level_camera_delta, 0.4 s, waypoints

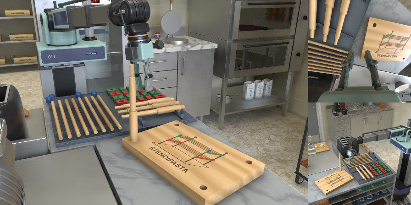R -34 274 858, 10 99 -10, 75 -14 -64, 32. Base. Camera 437, 0 36 93, 100 0 0

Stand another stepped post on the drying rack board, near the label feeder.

R518564592535546478501 B500500500
